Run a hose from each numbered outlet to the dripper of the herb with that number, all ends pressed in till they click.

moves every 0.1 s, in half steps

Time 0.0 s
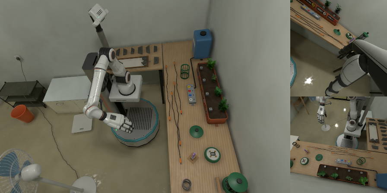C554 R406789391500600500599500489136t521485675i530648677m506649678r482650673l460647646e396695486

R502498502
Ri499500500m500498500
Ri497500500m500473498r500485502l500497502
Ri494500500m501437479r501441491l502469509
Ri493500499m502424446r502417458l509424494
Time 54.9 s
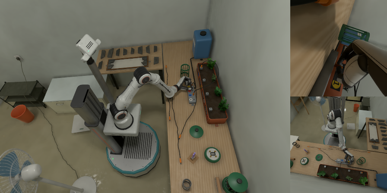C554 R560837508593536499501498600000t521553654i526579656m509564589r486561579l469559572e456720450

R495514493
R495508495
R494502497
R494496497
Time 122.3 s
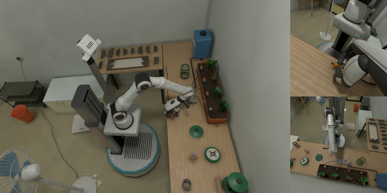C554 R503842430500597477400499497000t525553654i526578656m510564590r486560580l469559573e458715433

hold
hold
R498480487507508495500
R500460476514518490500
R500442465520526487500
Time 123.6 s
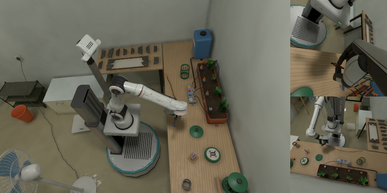C554 R510807414538592513422524558000t525553654i526578656m510564589r486561580l469559572e422695413

R547432484530530465500
R567442499533526463500
R585454515535524463500
R596472531534520467500
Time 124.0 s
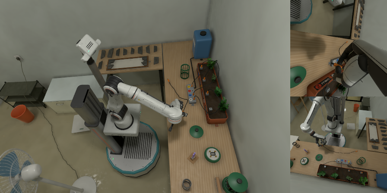C554 R527791414567571523447524582000t525553654i526578656m510564589r486561580l469559572e417694412

R603484540536518470500
R604496544533516471500
R608502543531516473500
R608510543526516476500
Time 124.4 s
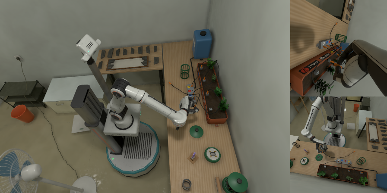C554 R548788421581552527461514591000t525553654i526578656m510564589r486561580l469559572e428698408

R609518539524516480500
R608530535521514483500
R600542529517512487500
R583552524510506491500
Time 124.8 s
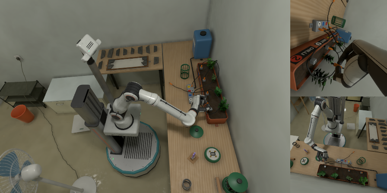C554 R576793428590536523475501597000t525553654i526578656m510564589r486561580l469559572e446706406

R559556520505502495500
R534552514
R515544509
R503526507
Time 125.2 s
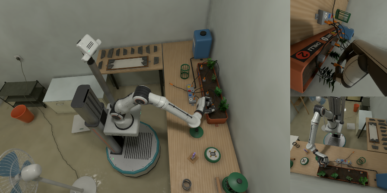C554 R586804431591534523476500597000t525553654i526578656m510564589r486561580l469559572e457715405

hold
hold
hold
R498500500
hold
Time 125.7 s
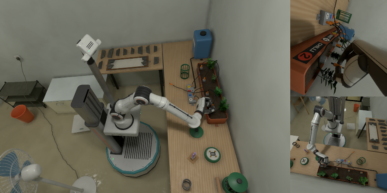C554 R586805431591533523475500597000t525553654i526578656m510564589r486561580l469559572e457715405

R498506500502500500500
R498516502504502501500
R498522502504502501500
R498520502
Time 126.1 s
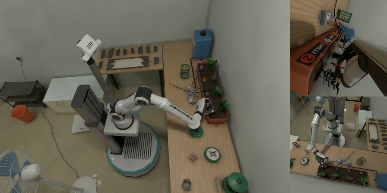C554 R586808432591534523476498597000t525553654i526578656m510564589r486561580l469559572e459717405

R498516500
R498510500
R496506499
R492504499
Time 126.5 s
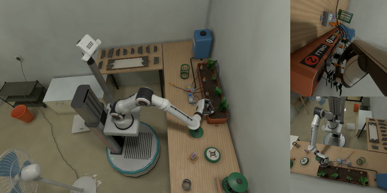C554 R585811432591533523476498597000t525553654i526578656m510564589r486561580l469559572e460718404

R490506496
R490506496
R489506496
R489508496
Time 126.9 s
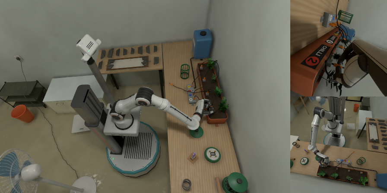C554 R585811431592533523476498597000t524553654i526578656m510564589r486561580l469559572e460718404

R490508496
hold
hold
hold
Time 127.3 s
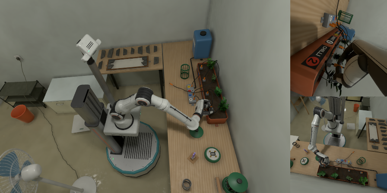C554 R584811431592533523476498597000t524553654i526578656m510564589r486561580l469559572e460717404

hold
R494514497
R494518497
R495520495
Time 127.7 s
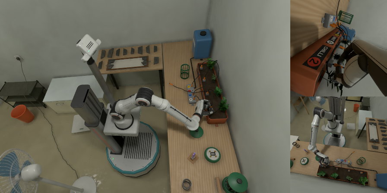C554 R584812431592533523476498597000t524553654i526578656m510564589r486561580l469559572e460718404

R497520495
R497524495
R497528495
R497530495
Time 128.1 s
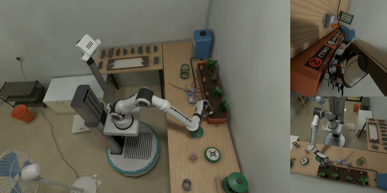C554 R584813431592533523476498597000t521554654i526579656m510564589r486561580l469559572e461719403

R499532494
hold
hold
R497520495500500502500
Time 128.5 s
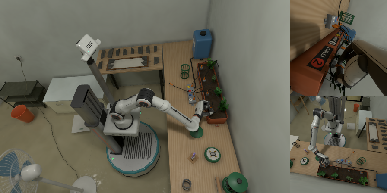C554 R584815431591533523476498597000t520554653i526579657m510564589r486561580l469559572e462720403

hold
hold
R496512497
R496504501
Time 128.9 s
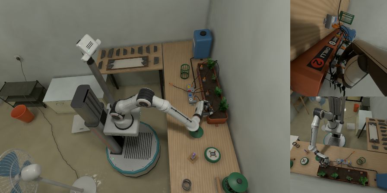C554 R584815431591534523476497597000t520554654i526579657m510564589r486561580l469559572e462720403

R495498503
R495496503
R495496503
hold
R496496501
hold
R498498500
hold
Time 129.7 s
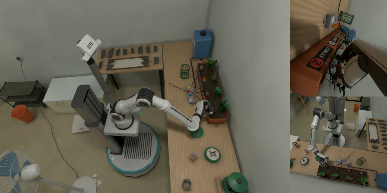C554 R584815431591534523476497597000t521553654i526578657m510564589r486561580l469559572e461719403

hold
hold
R498498500
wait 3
Rt506523487i505478485
Rt502511495i502489494
Rt500499500i500499500
Ri500501500
Rt501498500i500502500
Ri500502500r501500500l499500500
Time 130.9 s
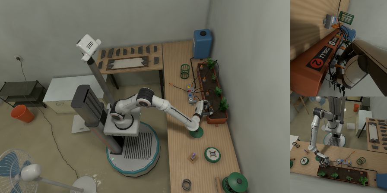C554 R584815431591534523476497597000t521551654i526580657m510564589r486561580l469559572e461719404

Rt500497500i499503500
Rt502492501i499509500m500499507r500500504l500500503
Rt502493500m500499508r499499506l502497507
Rt502497500i499505500m499500508r499498505l502495506
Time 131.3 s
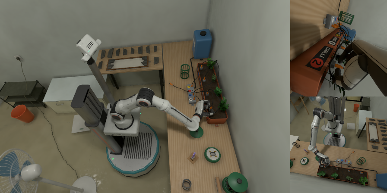C554 R584815431591534523476497597009t523544655i525588657m510562595r486561583l469558576e461719404

Rm499500508r500495506l501498506
R486490498t501501500m500499508r500497506l500501504
R468478495i500499499m500500503r500499507l500501504
R457456493m500500503r500500503
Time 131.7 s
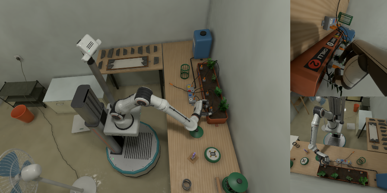C554 R580812430591534523476497597009t524545654i525589657m509562603r486557592l469556583e459717404

R459432491i500499500r500500502
R469408493502502502500r500500501l501499501
R477394494503504505500
R475388504503508509500
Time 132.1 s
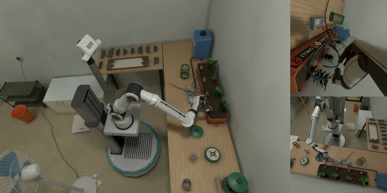C554 R573791429591535521479496598009t524545654i525589657m509562605r486557594l470555584e445706406

R471390517506510511500
R460414546509508520500
R449454572511506528500
R444492590514504535500
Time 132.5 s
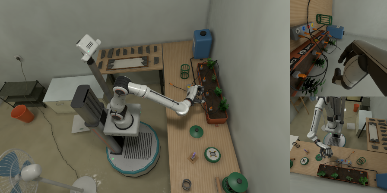C554 R564778441585550518487486598009t524545654i525589657m509562605r486557594l470555584e429697413

R445510594516506539500
R445518594515506541500
R448524590513506541500
R448530590513510545500
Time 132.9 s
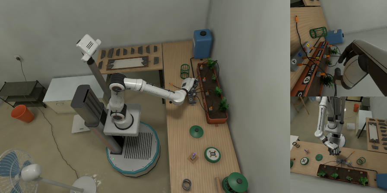C554 R552784462566572520500473596009t524545654i525589657m509562605r486557594l470555584e422695418

R450532589513512545500
R449536587513512543500
R449540587511514542500
R450542589509516542500
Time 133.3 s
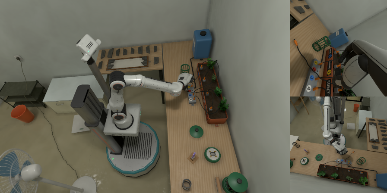C554 R540794481541589520521469593009t524545654i525589657m509562605r486557594l470555584e421695422

R450542591507516542500
R451542587507516540500
R451544585506516538500
R454554579504518535500
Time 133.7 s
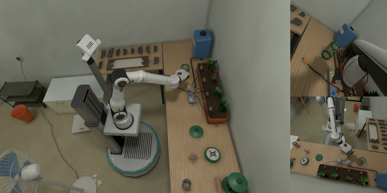C554 R528805501515597520541476588009t524545654i525589657m509562605r486557594l470555584e425696428

R457566574502518535500
R463580563500520533500
R471590550497522530500
R477592541495520528500
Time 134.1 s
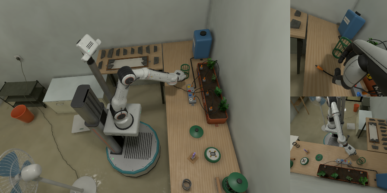C554 R519823514493598517559491580009t524545654i525589657m509562605r486557594l470555584e433700436

R482582531496516524500
R488562522497512516500
R489546514498508510500
R492526509499504506500
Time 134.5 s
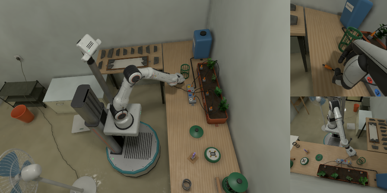C554 R516837519482597515566500575009t524545654i525589657m509562605r486557594l470555584e441706443

hold
hold
R498498498
hold
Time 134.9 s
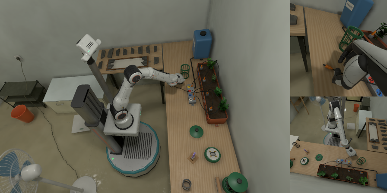C554 R516837519482597515566500575009t524545654i525589657m509562605r486557594l470555584e442707443

R496502501
R484512509
R475524518500502498500
R474530520
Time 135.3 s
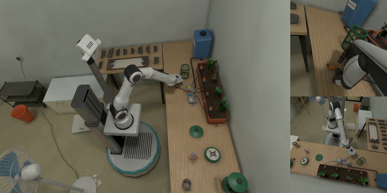C554 R513841522483597515566500575009t524545654i525589657m509562605r486557594l470555584e442707445

R482528513
R489526506
R496522501
R498518498
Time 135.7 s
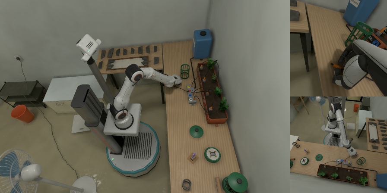C554 R511847524483597515567500575009t524545654i525589657m509562605r486557594l470555584e444709448

R498514498
hold
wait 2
R498496498t500502500i500497500
Rt500504500i501495500
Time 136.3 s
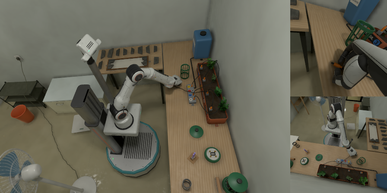C554 R511848524483597515567500575008t524545654i525588657m509562605r486557594l470555584e445710448

Rt500504500i501495500
R500498500t500504500i501495500
Ri500495500
Rt500503500i500495500
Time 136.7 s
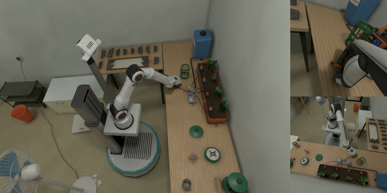C554 R511848524483597516567500575001t524550654i526582657m509562605r486557594l470555584e445710448

Rt500503500i500495500
Rt501503498i501496497
Rt502512494i503487492m500500497r500501497l500501497
Rt503521488i505479486m500500495r500500496l501501496
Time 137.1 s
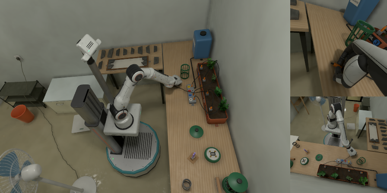C554 R511848524483597516567500575000t525551654i526579657m509562605r486557594l470555584e445710448

R498496498t503523487i504477485r500500496
R498488498t504524487i505477486m500500495r500500496l501501496
R498480498m500500496r500500496
R498472500m500500496r500501496l500501497
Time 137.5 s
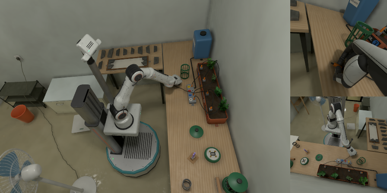C554 R511846524483597516567500575000t525552654i526577656m509562598r486557587l470557578e444709448

R498470500m500500496r500501496l500501497
R498478498
Rm500500496r499501496l500501497
Rm500501496l500501497
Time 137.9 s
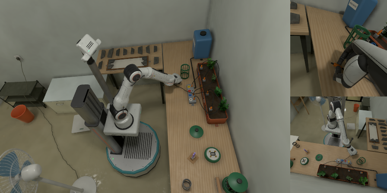C554 R511842524483597516567500575000t525552654i526577656m509562593r486558583l470558575e441707446

hold
R498494500m500502498r500502498
R498474500503500496500
R498450498505500493500
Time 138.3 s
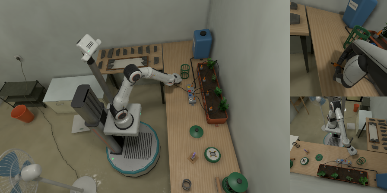C554 R511841524483597516567500575000t525552654i526577656m509564590r486559580l469559573e440707446

R497424495508500489500
R495406495508500487500
R496392497509498483500
R497380495510496479500
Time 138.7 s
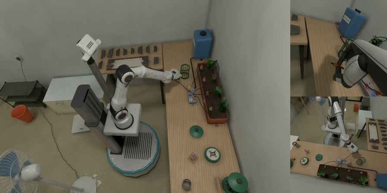C554 R511821524494597522566487574000t525552654i526577656m509564589r486560580l469559573e429699438

R496378489511488471500
R497382483511480461500
R498386477508476455500
R499392469505478450500
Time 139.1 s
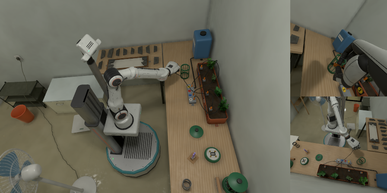C554 R512798522514595529553468579000t525552654i526577656m509564589r486560580l469559573e412693427

R503406458503482448500
R506422450501488449500
R516436442499494449500
R525458437494498450500
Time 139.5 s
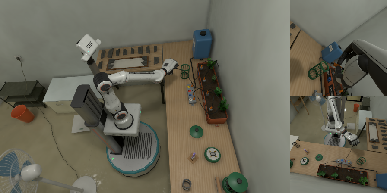C554 R516776511550580534524450583000t525552654i526577656m509564589r486560580l469559573e397692419

R536498441489500458500
R545536449482502464500
R549564462477502468500
R543576473476502472500
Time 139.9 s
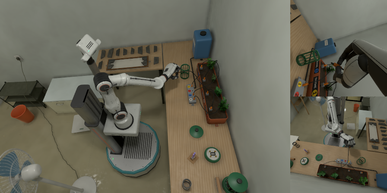C554 R526780500571566525510455589000t525552654i526577656m509564589r486560580l469559573e400692420

R542582481473502471500
R539584486469500470500
R540592493466500472500
R543598495464500474500
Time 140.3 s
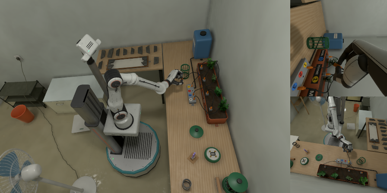C554 R534796496583555513503472596000t525552654i526577656m509564589r486560580l469559573e417694427

R553600499464502474500
R565596501464502474500
R573572502476502484500
R571542500491500492500
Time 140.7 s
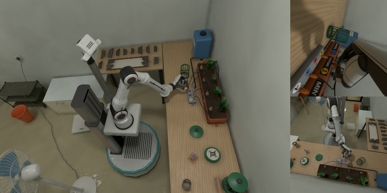C554 R550817496592539499502499600000t525552654i526577656m509564589r486560580l469559573e438703438

R559522498
R543512497
R523502498500500500500
hold
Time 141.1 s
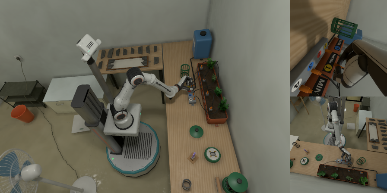C554 R560821495592538499501500600000t525552654i526577656m509564589r486560580l469559573e446708439

hold
hold
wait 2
R502518500502500500500
R506540503
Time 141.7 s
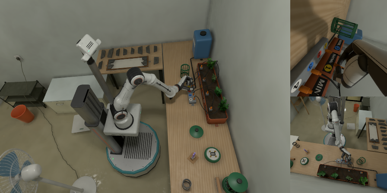C554 R561822496592538499501500600000t525552654i526577656m509564589r486560580l469559573e447709440

R506548501502500498500
R502540500
R498528498t503525487i505476485r499501499
R498516500
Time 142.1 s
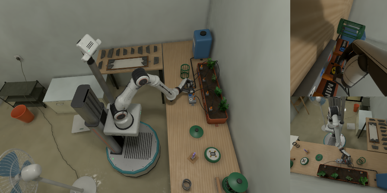C554 R562831496593538499501499600000t524552654i526578656m509564589r486560580l469559573e454714442

R498512498
R498510498502500500500t505526486i505475484
R496512497
R492510499
